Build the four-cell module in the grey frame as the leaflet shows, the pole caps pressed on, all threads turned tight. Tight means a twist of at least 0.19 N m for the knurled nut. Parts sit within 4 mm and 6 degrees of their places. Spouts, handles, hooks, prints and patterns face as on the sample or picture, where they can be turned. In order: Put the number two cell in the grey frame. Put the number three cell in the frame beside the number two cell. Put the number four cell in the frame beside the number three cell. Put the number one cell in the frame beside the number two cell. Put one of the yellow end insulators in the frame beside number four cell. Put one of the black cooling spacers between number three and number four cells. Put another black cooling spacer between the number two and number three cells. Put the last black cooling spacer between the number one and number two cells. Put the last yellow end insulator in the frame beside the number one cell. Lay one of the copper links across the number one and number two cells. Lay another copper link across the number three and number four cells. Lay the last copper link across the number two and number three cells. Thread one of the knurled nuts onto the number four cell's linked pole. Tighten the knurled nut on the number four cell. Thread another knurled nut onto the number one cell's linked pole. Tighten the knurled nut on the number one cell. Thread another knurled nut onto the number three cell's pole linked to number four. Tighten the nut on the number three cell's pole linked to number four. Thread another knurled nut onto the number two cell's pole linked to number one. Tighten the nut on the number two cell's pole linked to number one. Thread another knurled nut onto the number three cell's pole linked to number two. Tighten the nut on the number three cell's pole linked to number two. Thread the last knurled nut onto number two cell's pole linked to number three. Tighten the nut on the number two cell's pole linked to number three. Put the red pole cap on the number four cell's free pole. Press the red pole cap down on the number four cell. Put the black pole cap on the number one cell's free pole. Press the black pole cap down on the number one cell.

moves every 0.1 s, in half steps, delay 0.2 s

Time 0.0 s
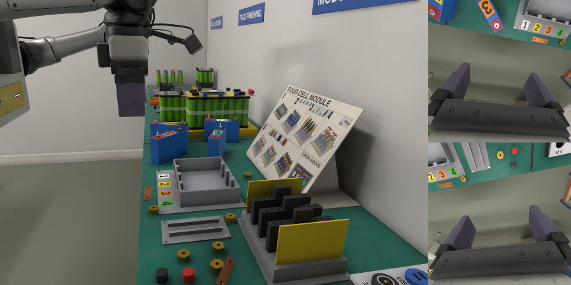C518 R468527375500600500520500402094e410495319 L444526492500600500520500402094e409492565

hold
B505500499
B518500495
B534500491
B547500488
B551501487
B546501487
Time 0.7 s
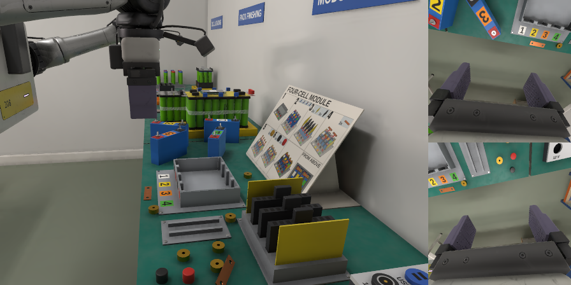C518 R478527375500600500518500402094e419495320 L457526492500600500518500402094e424492566

B534501490
B518501495
hold
hold
hold
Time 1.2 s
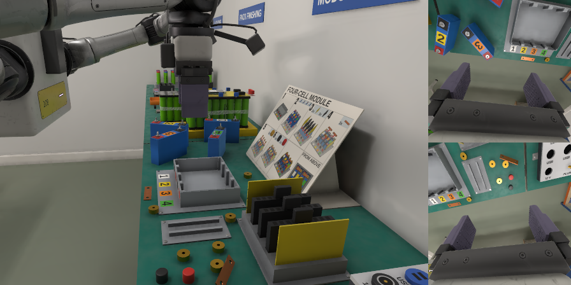C518 R492527375500600500515500401094e431495321 L474525493500600500515500401094e443492567

hold
hold
hold
hold
hold
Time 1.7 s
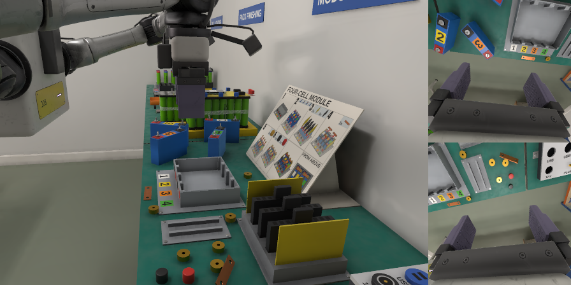C518 R491527374500600500515500401094e430495321 L473526492500600500515500401094e442492567

hold
L496508517500504500464
L489520536500506500500
L481536559500510500500
L475546579500516500500
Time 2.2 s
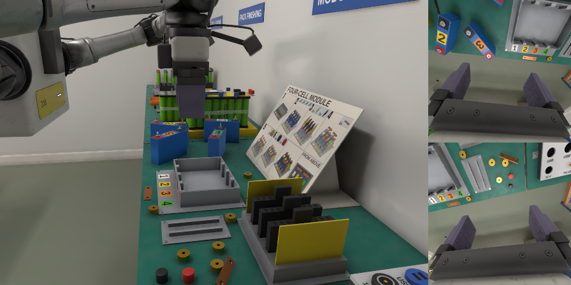C518 R491527374500600500515500401094e430495321 L472529497500600500512500401094e440493570

L471554596500520500500
L468558603502520501500
L467562605502520501500e415540578
L465562604500522500500
L468564601500520500500
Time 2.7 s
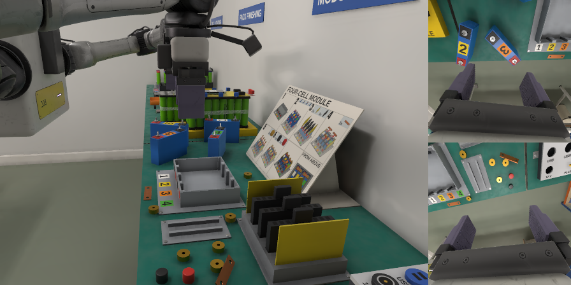C518 R491527374500600500515500401094e430495321 L464542521500600500496500400070e423505591

L470570593502518501500
L479576572502514501500
L484576550500510500500
L490568529500506500500
L495556516
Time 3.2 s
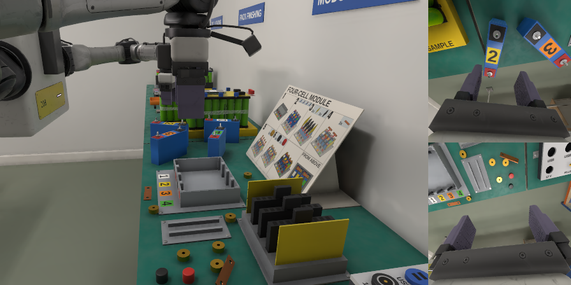C518 R491527374500600500515500401094e430495321 L458562543500600500480500402058e403516603

L498538506
L502524501
hold
L500502500500502500500
hold
